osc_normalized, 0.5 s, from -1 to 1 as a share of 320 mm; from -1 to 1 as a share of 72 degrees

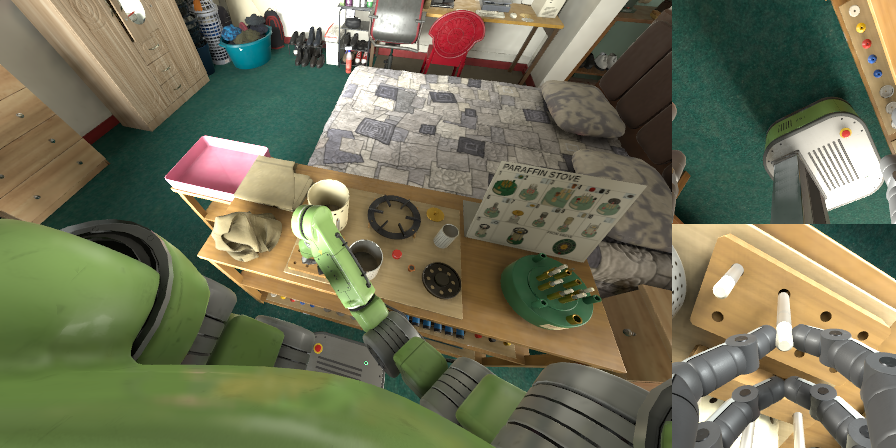R 374 157 113, 12 7 -99, -50 87 0, 5, tips 18 -10 147, 18 11 147, -18 6 146, -18 -6 146. L 83 528 59, 0 0 -100, 87 -50 0, 126, tips 18 74 147, 18 -74 147, -18 -74 147, -18 74 147. Base. Camera 98 20 784, 51 14 -85, 26 -97 0

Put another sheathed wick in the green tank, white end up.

[0.068, -0.164, 0.256, 0.000, -0.001, -0.026, 1.00, 0.000, 0.017, -0.007, 0.000, -0.026, -0.012, 0.000, -0.025, -0.013, 0.000, 0.024, -0.013, 0.000, 0.000, 0.000, 0.000, 0.000, 0.000, -1.00, 0.000, 0.000, 0.000, 0.000, 0.000, 0.000, 0.000, 0.000, 0.000, 0.000, 0.000, 0.000, 0.000, 0.000, 0.000]
